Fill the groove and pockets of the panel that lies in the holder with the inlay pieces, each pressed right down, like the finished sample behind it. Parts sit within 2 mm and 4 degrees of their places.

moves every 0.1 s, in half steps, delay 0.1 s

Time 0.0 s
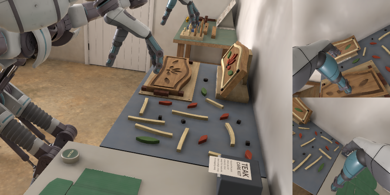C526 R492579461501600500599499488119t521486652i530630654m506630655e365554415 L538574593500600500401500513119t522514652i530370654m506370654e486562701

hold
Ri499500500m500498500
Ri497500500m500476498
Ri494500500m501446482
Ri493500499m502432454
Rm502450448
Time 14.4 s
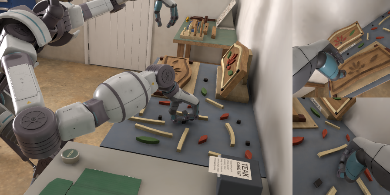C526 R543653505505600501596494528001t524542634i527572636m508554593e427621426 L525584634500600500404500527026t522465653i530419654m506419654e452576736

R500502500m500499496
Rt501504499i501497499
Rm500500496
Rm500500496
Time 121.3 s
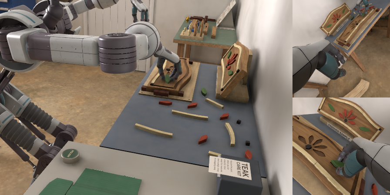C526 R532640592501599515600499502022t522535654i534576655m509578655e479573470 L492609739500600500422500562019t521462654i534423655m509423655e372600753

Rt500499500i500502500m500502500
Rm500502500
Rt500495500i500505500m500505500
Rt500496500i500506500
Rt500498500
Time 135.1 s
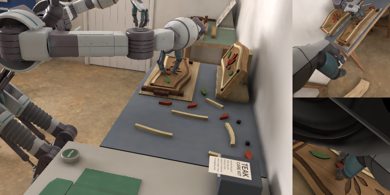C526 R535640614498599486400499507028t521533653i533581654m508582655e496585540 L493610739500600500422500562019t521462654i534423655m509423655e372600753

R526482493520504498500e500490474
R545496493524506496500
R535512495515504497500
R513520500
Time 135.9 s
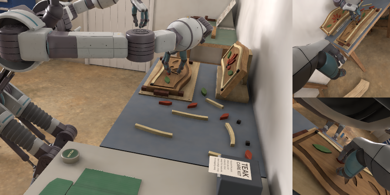C526 R542639614500600500401500510028t522534653i533582654m509582654e496585535 L492609739500600500422500562019t521462654i534423655m509423655e372600753

Rt500498500i501503501m500502501
R500492497
R499480492500502500500i501504501m500503500
R495474462500516500500i500501500m500501500e498486439
R490476424500534500500e496488382
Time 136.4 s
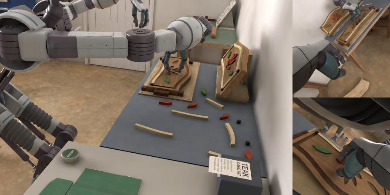C526 R542637613500600500401500511032t521532653i534584655m509584655e496585534 L493610739500600500422500562019t521462654i534423655m509423655e372600753

R488484395501550498500e489498343
R487492383503560500500e474506326
R487498383502566501500e460508328
R485500386503570503500e445506328
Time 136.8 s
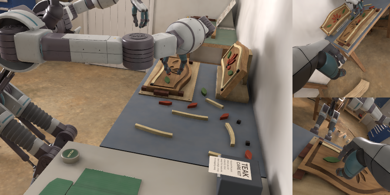C526 R540634593501600500410501543032t521532653i534584655m509585655e493583504 L493609738500600500422500562019t521462654i534423655m509423655e372600752

R483500388503574503500e431504332
R486500385502574501500e419504340
R486498382502572501500e410498354
R484502381502572501500e400494361
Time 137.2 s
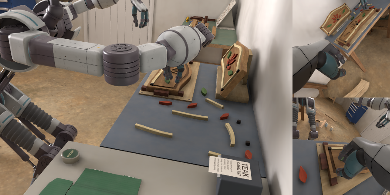C526 R537634569501600500445501583032t521532653i534584655m509585655e480584469 L492610739500600500422500562019t521462654i534423655m509423655e372600753

R485508386503564500500e400494379
R485518395503552500500e406506400
R490522427503536500500e434508435
R495532462500518500500
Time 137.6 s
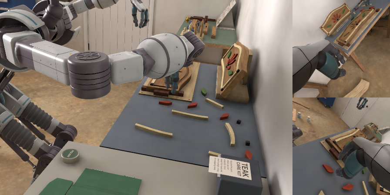C526 R533635545501600501489499599032t521532653i534584655m509585655e459583443 L492609738500600500422500562019t521462654i534423655m509423655e372600753

R500524490500506500500
hold
hold
R498498499
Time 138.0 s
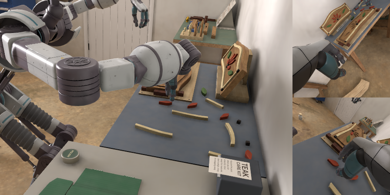C526 R533640540501600501497499600032t521532653i534584655m509585655e455585439 L493610739500600500422500562019t521462654i534423655m509423655e372600753

hold
hold
R489512514499500502500
R478526523t500501500i500498500m500498500
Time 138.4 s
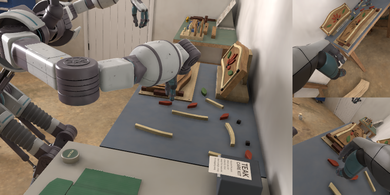C526 R533640540501600501497499600032t521532653i534584655m509585655e454585439 L492609738500600500422500562019t521462654i534423655m509423655e372600753

R480536518t500503500
R492536506t500506499i499496499m500497499
R496534502500500500500t499500500i500499500m500499500e500508500
R499526502t500499500
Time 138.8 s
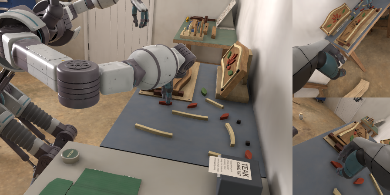C526 R529646544500600500497500600028t522534653i534582655m509583654e455588439 L492610739500600500422500562019t521462654i534423655m509423655e372600753

R500512500
hold
hold
Rt500500501i500498500m500498500
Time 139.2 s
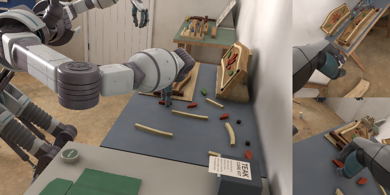C526 R529650544500600500497500600028t521534653i534582655m509582655e455588439 L492610739500600500422500562019t521462654i534423655m509423655e372600753

Rt500504500i500495500m500495500
Rm500495500
Rt500505500i500494500m500495500
Rt500505500i500495500m500494500
Ri500494500
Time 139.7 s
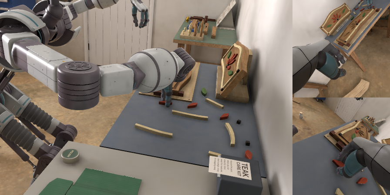C526 R529650543501600500497500600020t521536653i534577655m509577655e455588439 L492609739500600500422500562019t521462654i534423655m509423655e372600753

Rt500501500i500499500m500494500
Rt500504499i499498499m500499499
R500504500t501509497i499497498m499498498
Rt501510497
